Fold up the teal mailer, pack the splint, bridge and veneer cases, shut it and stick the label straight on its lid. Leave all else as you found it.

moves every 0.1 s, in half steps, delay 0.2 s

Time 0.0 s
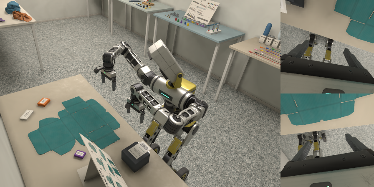C536 R458710556500600500432500573110e479667624 L506726498500600500432500573110e553687446

hold
R500496500 L500496500
R500486500e500486500 L500486500e500486500
R500472500e500472500 L500472500e500472500
R500460500e500460500 L500462500e500462500
R500452500e502456499 L500452500e500456500
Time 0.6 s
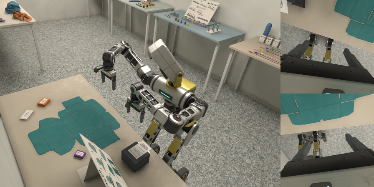C536 R458706556500600500432500573110e479664624 L506723498500600500432500573110e553684446

R500448500e502454499 L500448500e501452502
R500454500e502456499 L500454500e501456502
R500462500e500460500 L500462500e500462500
R500464500e498462501 L500462500e500462500
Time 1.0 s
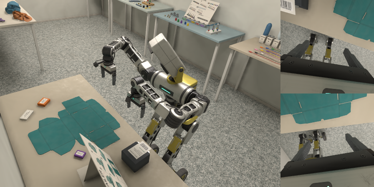C536 R458696556500600500432500573110e479654624 L506713498500600500432500573110e553674446

R500462500e498460501 L500460500e500460500
R500456500e500456500 L500456500e500456500
R500454500e500456500 L500456500e500456500
R500456500e500456500 L500456500e500456500
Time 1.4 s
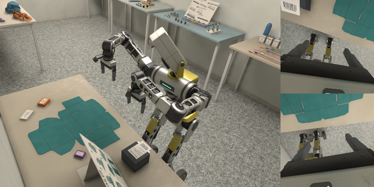C536 R458687556500600500432500573110e479645624 L506704498500600500432500573110e553665446

R500458500e500456500 L500458500e500456500
R500458500e500458500 L500458500e500458500
R500462500e500460500 L500462500e500460500
R500472500e498466501 L500470500e499466498
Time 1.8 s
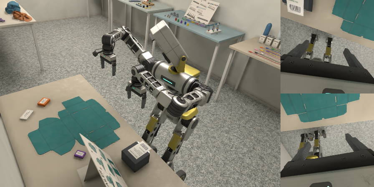C536 R458679556500600500432500573110e479638624 L506695498500600500432500573110e553658446

R500484500e497478503 L500484500e499478498
hold
hold
hold
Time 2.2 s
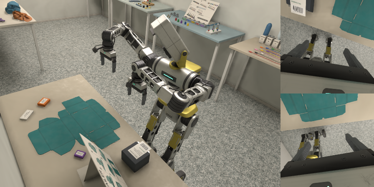C536 R458674556500600500432500573110e479631625 L506690498500600500432500573110e553651446

hold
hold
B500500498
B500500493
B500500486
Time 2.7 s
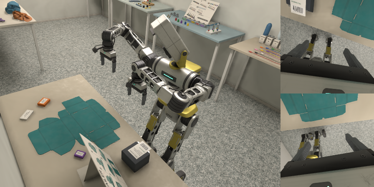C536 R458674556500600500432500574110e479631625 L506690498500600500432500573110e553651446

B500500479
B500500471
R501500502 B500500463
B500500457
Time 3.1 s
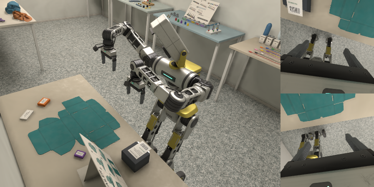C536 R459674563500600500437500577110e484631630 L503690502500600500437500577110e547651447

L499500503 B500500451
B500500445
B500500439
R499500503 B500500434
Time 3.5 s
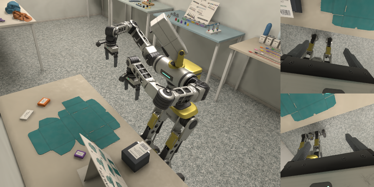C536 R462674578500600500447500585110e492631639 L497690511500600500447500585110e537651451

B500500429
B500500426
B500500423
B500500420
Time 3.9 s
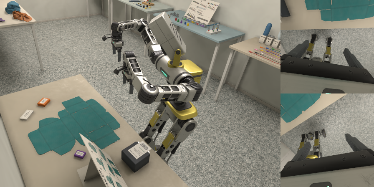C536 R472674603500600500468500595110e518632657 L491690530500600500467500595110e513651464

B500500417
B500500416
B500500416
B500500416
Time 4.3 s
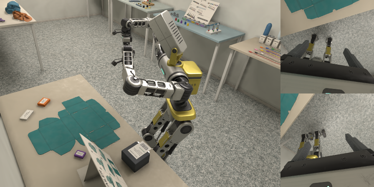C536 R486674624500600500489500599110e539632666 L489690549500600500488500599110e499651476

B500500417
B500500418
B500500420
B500500423
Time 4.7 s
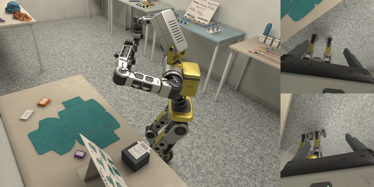C536 R510674646500600500517500599110e577632671 L492690573500600500517500599110e480651503

B500500426
B500500430
B500500435
B500500440
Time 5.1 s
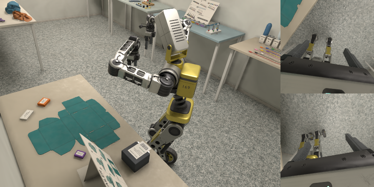C536 R531674657500600500536500593110e598632669 L499690588500600500536500593110e474651520

B500500446
B500500452
R499500498 B500500458
B500500465
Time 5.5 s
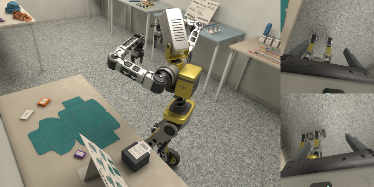C536 R551674662500600500552500585110e620632662 L507690601500600500552500586110e470651539

B500500472
R498500501 L499500498 B500500480
B500500487
R497498499
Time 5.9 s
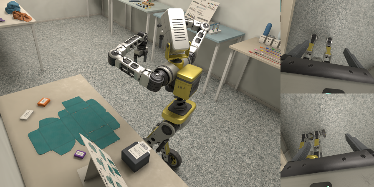C536 R562674664500600500560500580110e632631657 L513690607500600500560500580110e470651551

B505500499
B513500500
B524500500
B534500500
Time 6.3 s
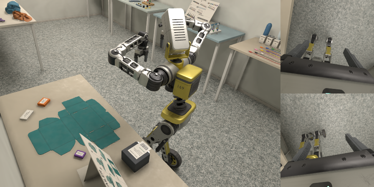C536 R562673665500600500561500579110e632631657 L512690609500600500561500579110e468651554

B543500500
B551500500
B557500500
B562500500
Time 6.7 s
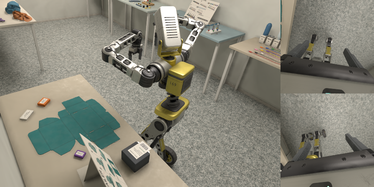C536 R550673674500600500561500579110e623631664 L500690618500600500561500579110e459651561

L498500501 B566500499
B568500499
B568500500
B566500500
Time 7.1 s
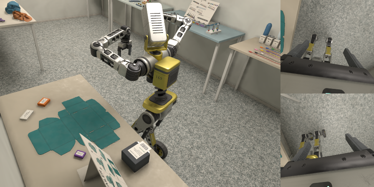C536 R526674694500600500562500579110e596631685 L475690638500600500561500579110e432651582

B563500500
B559500500
B553500500
B546500500
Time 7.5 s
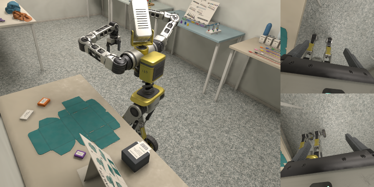C536 R506674709500600500561500579110e579631698 L456690653500600500561500579110e415651595

R502500499 B537500500
B528500500
B518500500
hold
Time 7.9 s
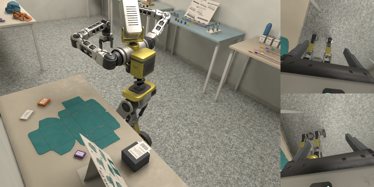C536 R490674721500600500561500579110e561631712 L440690665500600500561500579110e397651610

B501500503
B499500510
B500500518
B501500526
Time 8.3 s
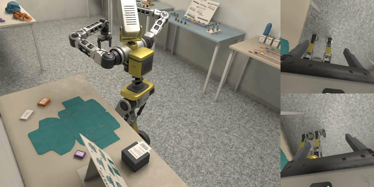C536 R488674722500600500561500580110e558631714 L438690665500600500560500580110e395651609

B501500533
L499500498 B500500540
R497500499 B500500547
B500500554
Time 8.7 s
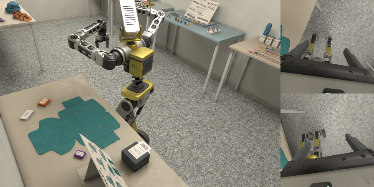C536 R478674721500600500554500584110e551631717 L434690660500600500554500584110e395651603

B500500559
B500500564
B500500569
B500500574
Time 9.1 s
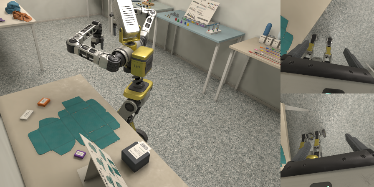C536 R457674714500600500537500593110e527631725 L425690646500600500537500593110e398651581

B500500577
L499500498 B500500580
B500500582
R499500498 B500500583
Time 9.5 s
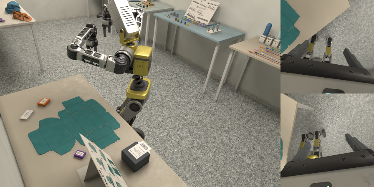C536 R433674702500600500515500599110e499631728 L417690628500600500514500599110e407651558

B500500584
B500500584
B500500583
B500500582
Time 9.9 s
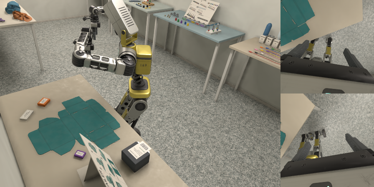C536 R411674682500600500490500599110e468630724 L415690607500600500489500599110e422651536

B500500580
B500500576
B500500572
B500500568
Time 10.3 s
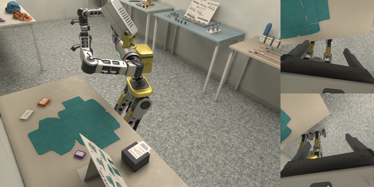C536 R396674658500600500466500594110e441630713 L417690586500600500466500594110e441651520

B500500564
R501500502 B500500558
B500500552
L499500503 B500500546
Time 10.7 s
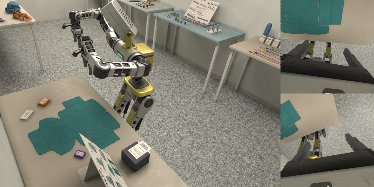C536 R388674637500600500449500586110e422631700 L422690570500600500448500586110e458651510

B500500539
B500500532
B500500524
B500500517
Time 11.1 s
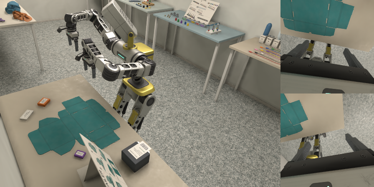C536 R385674624500600500439500579110e411631690 L427690562500600500438500579110e470651506

R499500503 B500500509
hold
hold
hold
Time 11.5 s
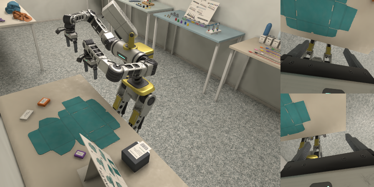C536 R384674620500600500436500577110e408631687 L429690559500600500436500577110e474651505

hold
R507502475477522486497 L505500537530482494497e508500492
R513504449455546469494 L507496573559464486494e512522482
R511498439448554459500 L503482585570454480500
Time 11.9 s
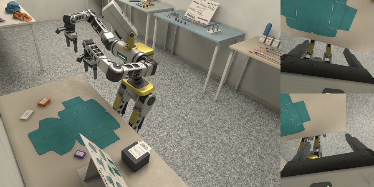C536 R385674618503600493441507580107e408633688 L429690562501600508432495573107e474651504

R509488438451554455497 L501470580570454475496
R506478441452552453500 L498456572568454472500
R502470443455550449497 L494444563567454468497
R496462448457548444500 L487434553563456465500
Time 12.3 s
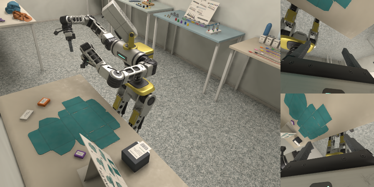C536 R387672605523585452485551585101e405646693 L430684579507582557410480539100e476662501

R488456451460546441497 L479428539562458461497
R482452456461542438500 L474424526562460457500
R476448462462538436497 L469420515561462455497
R468448470465536432500 L464418502561464453500
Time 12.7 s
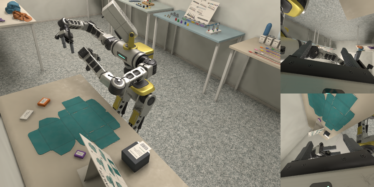C536 R385664595531558424532569565095e404656695 L426671588503551586400496506094e477669499

R460448476466534430497 L459420489562464450497
R451450481468532429500 L453424476561466449500e515530494
R444456486469528426497 L449426465561470449497e515526494
R439462493469526426500 L443434452560472447500
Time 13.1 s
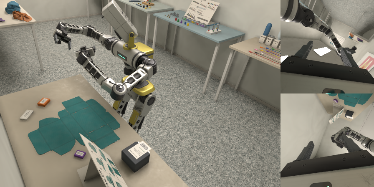C536 R378652589527519406578552533089e403666695 L418654587488510599407535486088e480678498

R431468501471526425497 L439442441560474447497
R426478505470522424500 L437450431560476447500
R422486506470520424497 L435462423563476448497
R419498508472518423500e501520497 L433476411563476448500
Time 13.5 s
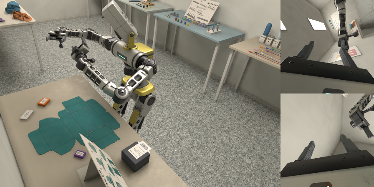C536 R362644589507482402600498507083e404675695 L404639575462473589436577496082e483684497

R417508509474516422497 L433486402563476448497
R419522508473514420500 L435498397563476448500
R424532504473510420497 L437514392561474449496
R428544498473508420500 L441530384562472450500
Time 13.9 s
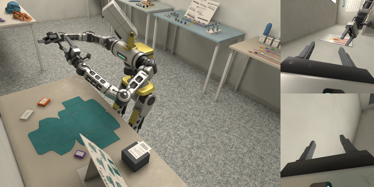C536 R344646591479466408582443502077e403680693 L389636554434458563469591528076e487687496

R433552491474506422497 L448544376562470450497
R440562482476504421500 L456564373562468450500
R448568474476502421496 L466574371560466451496
R459576465477500425500 L479590372558464452500
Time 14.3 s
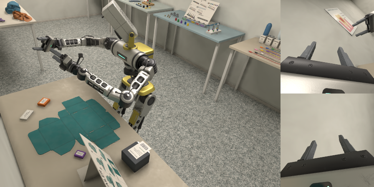C536 R329657589455469416537408515071e401688688 L378645528410467527491577564069e492687492

R470582454481498428497 L493598375555460451496
R484586442482496432500 L509610381554460452500
R496588434486494436496 L525616388549460451500
R512588426488492440500 L542624398546460450500
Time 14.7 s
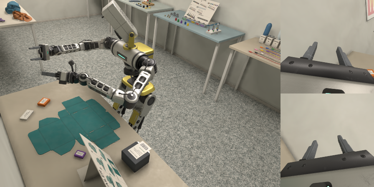C536 R323674579443483419484406531064e398695680 L376666501400498492492546588061e498685489

R528586417490492444500 L556622412544462449500
R548586406492490449500 L572626429543464447500
R565578401493488453500e508560432 L586624440544464445500e528488488
R582572401494484455500e515558433 L602622458543464443500e528488490
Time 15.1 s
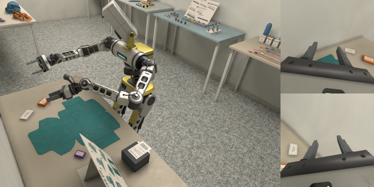C536 R326691564444499417449422536060e396701671 L385689483411536473480523595061e503684487

R596564402498484458500 L610614472543466443500e523492493
R607556408503488455500 L603602483542468444500
R614550415510494450500 L594592487539470447500
R623544425516498450500 L585586491537474448500
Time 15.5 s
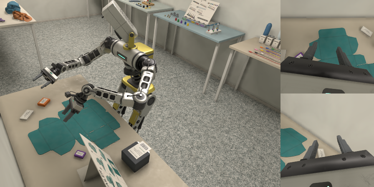C536 R348708540457515411420448530060e401717652 L409717474447580473459503591061e510682485

R631540435519498453500 L583582491538474450500
R637538449526502452500 L582580494536474450500
R634538468532508452500 L576572494532476452500
R601544493544520449500 L546544496520486470500
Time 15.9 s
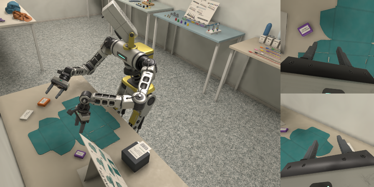C536 R372716526466538414407473525060e408724639 L426733473480597488443498582061e509683485

R555556518555534445500 L516514498508494488500
R502568536567546442500 L502502499
R464574543574554443500
R455564543571550451500
